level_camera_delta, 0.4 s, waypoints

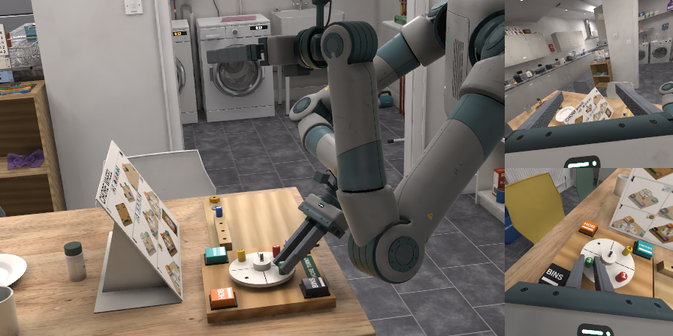R 27 671 1250, -69 64 -34, -44 1 90, 22. L -31 199 1199, -67 14 73, 74 11 66, 128. Base. Camera 738, -2 33 94, 100 6 0

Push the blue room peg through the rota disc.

R503494500500500500508 L500500500500500500500 B500500500
